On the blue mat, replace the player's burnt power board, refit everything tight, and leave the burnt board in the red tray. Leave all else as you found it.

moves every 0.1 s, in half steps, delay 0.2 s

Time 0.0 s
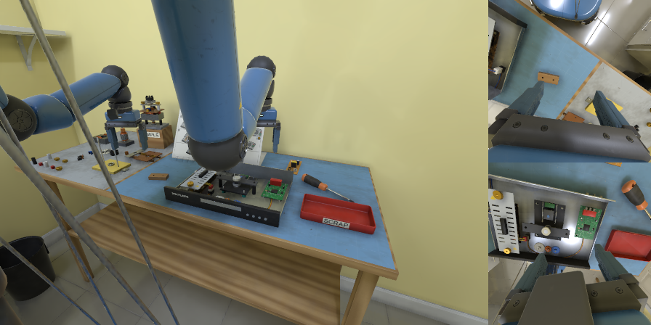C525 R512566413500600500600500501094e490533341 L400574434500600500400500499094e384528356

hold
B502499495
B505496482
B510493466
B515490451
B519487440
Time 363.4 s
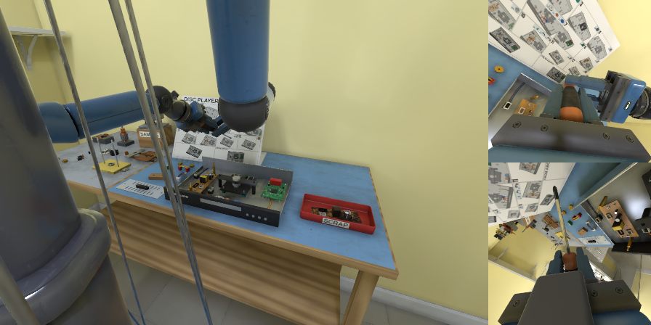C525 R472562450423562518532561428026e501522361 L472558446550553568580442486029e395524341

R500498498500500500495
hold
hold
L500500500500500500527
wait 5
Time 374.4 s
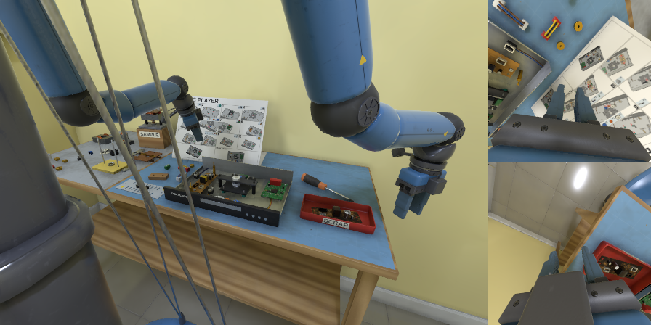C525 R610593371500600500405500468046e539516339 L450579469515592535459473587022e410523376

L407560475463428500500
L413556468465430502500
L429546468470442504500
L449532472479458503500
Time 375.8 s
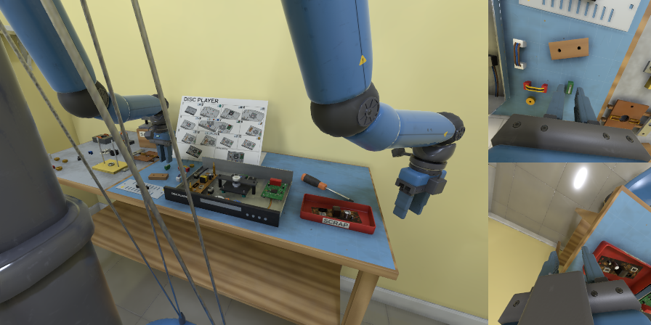C525 R610593371500600500405500468046e539516339 L420599461500600500406500534022e407521384

L499528504
L501530504
L500524500
L500514500
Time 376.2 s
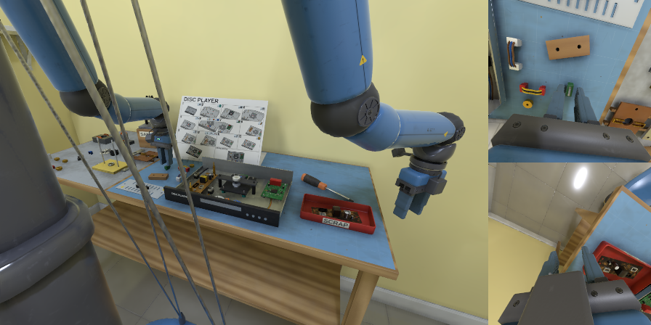C525 R610593371500600500405500468046e539516339 L420603461500600500406500535022e408521386

hold
hold
hold
hold
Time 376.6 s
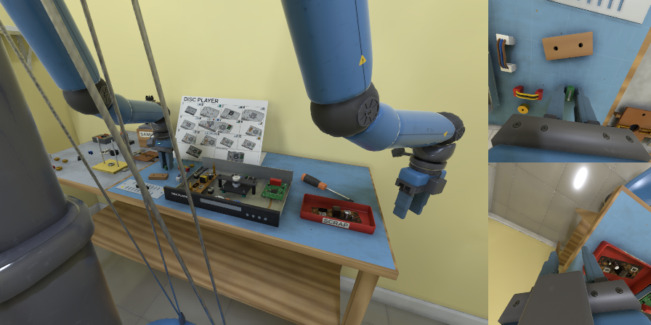C525 R610593371500600500405500468046e539516339 L420607462500600500406500534022e408520388

L500500500500500500478
hold
hold
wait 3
L500496498
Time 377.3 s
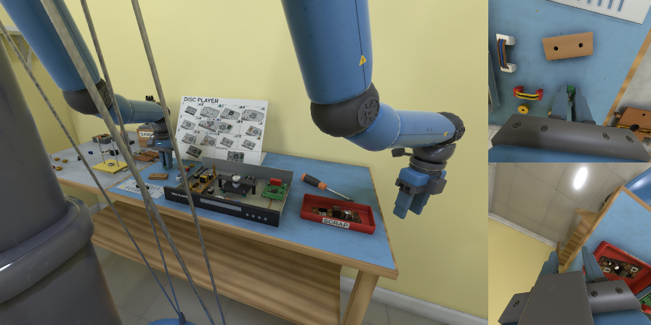C525 R610593371500600500405500468046e539516339 L420607462500600500406500534011e408520388

L501484496
L506470491
L524452475
L543440452
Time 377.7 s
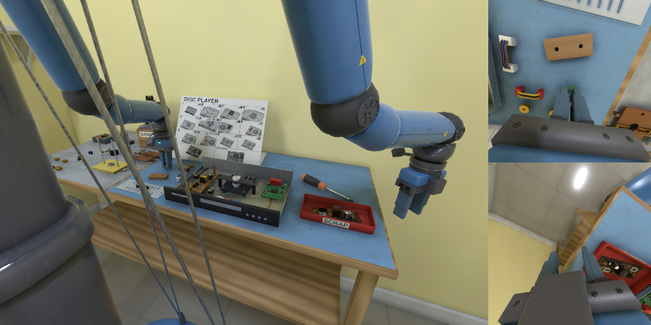C525 R610593371500600500405500468046e539516339 L420604461500600500406500534010e408521385

L564440432
L578448417
L584458408
L584468406
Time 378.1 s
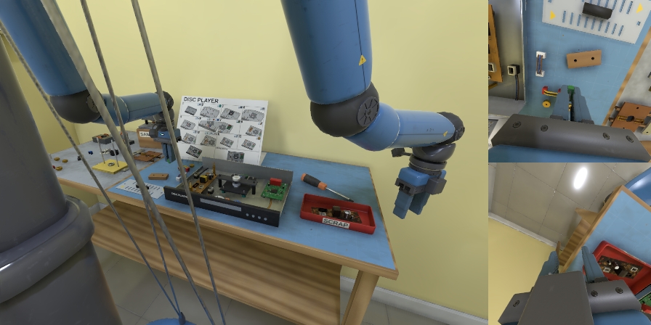C525 R610593371500600500405500468046e539516339 L429593452500600501406499534010e408523376

L586480406
L584494410
L567510429
L546522449
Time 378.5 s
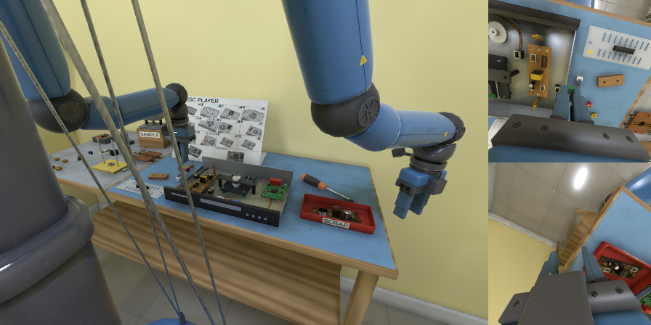C525 R610593371500600500405500468046e539516339 L450586430499600501406499534010e405525363

L525518473
hold
hold
hold
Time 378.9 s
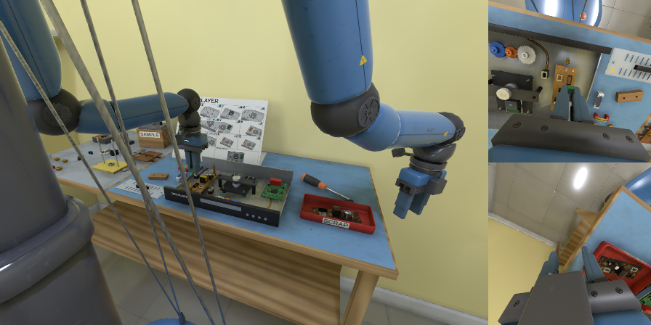C525 R610593371500600500405500468046e539516339 L458589421500600500406500534010e405525362

hold
hold
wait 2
L498510500
L498522500
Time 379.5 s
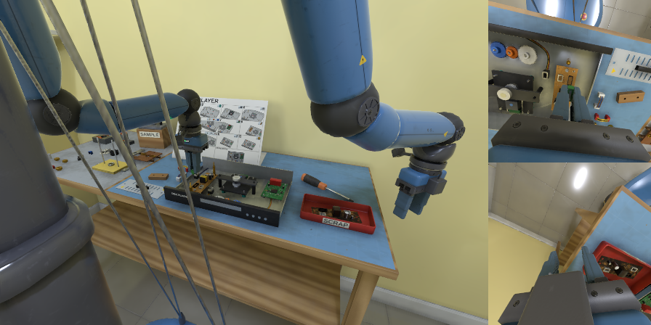C525 R610593371500600500405500468046e539516339 L458589421500600500406500534010e405525362

L498536500
L500542500
L500540500
L500532500
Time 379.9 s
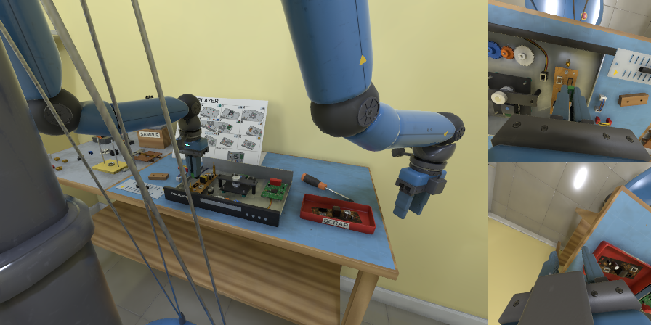C525 R610593371500600500405500468046e539516339 L458594421500600500406500534010e405525362

L500522500
L500512500
hold
hold
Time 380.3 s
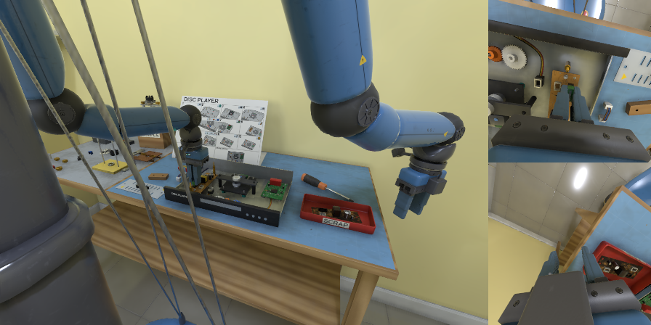C525 R610593371500600500405500468046e539516339 L458601421500600500406500534010e406525363

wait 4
L498500498
hold
hold
L498506498
L498514498
L498520498
L498528498
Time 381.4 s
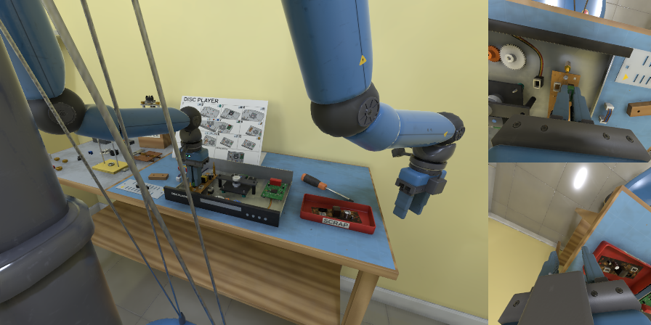C525 R610593371500600500405500468046e539516339 L458602421500600500406500535010e406525363

L498532498
L498534498
hold
L498532498
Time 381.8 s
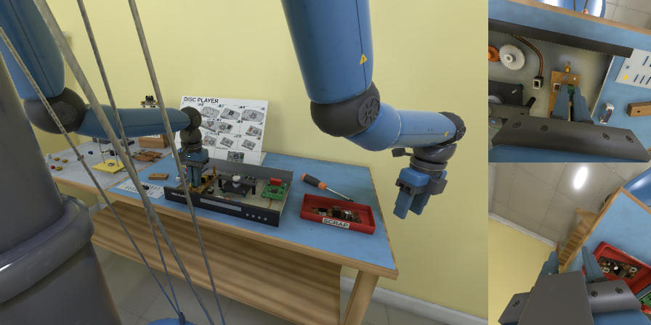C525 R610593370500600500405500468046e539516339 L458602421500600500406499534010e407524364

L498522498
L498512498
L498504498
L498496498
L498494498
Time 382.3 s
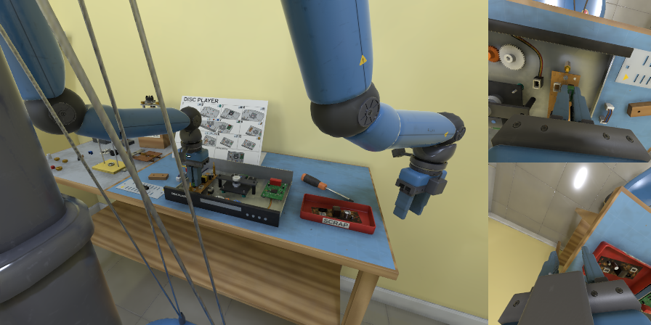C525 R610593371500600500405500468046e539517339 L458602421500600500406500535010e406525363

L500492498
hold
L500492500
hold
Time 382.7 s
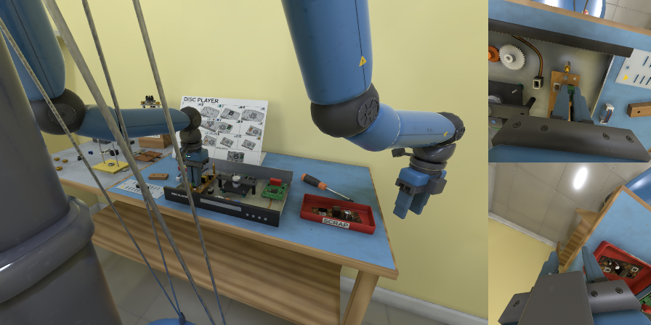C525 R611593371500600500405500468046e539516339 L458602421500600500406500534010e406525363

hold
L500500500
hold
hold
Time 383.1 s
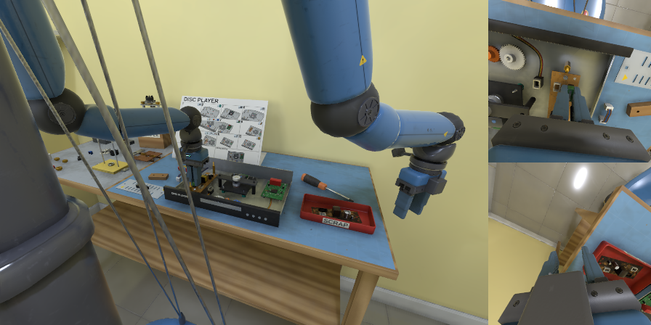C525 R610593371500600500405500468046e539516339 L458602421500600500406500534010e406525363

hold
L500496500500500500510
L500496500500500500507
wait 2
L498498498
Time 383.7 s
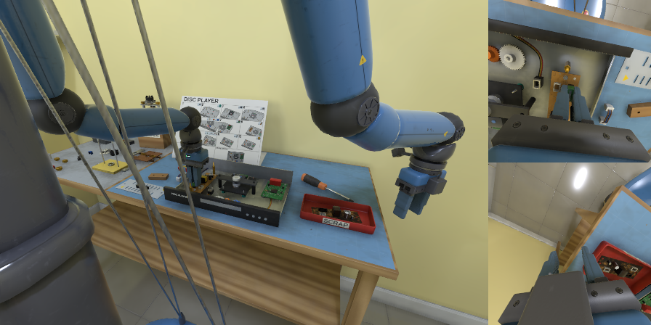C525 R610593371500600500405500468046e539516339 L458602421500600500406500534010e406525363

L498488498
L498474500
L497456503
L496440507
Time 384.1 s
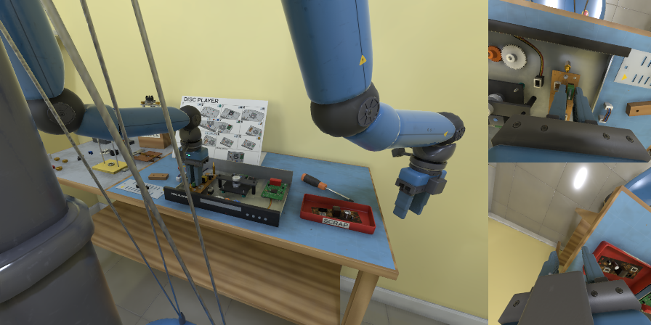C525 R610593371500600500405500468046e539516339 L458600421500600500406500534017e406525363

L489440532
L479452565
L465476593
L451502608
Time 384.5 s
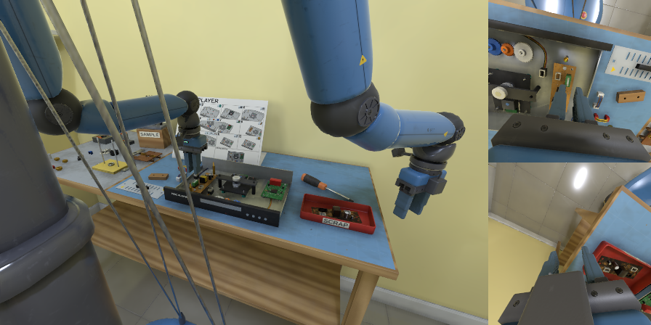C525 R610593371500600500405500468046e539516339 L457589424500600500406500534017e406525363

L441524608
L435538598
L443546573
L459548548
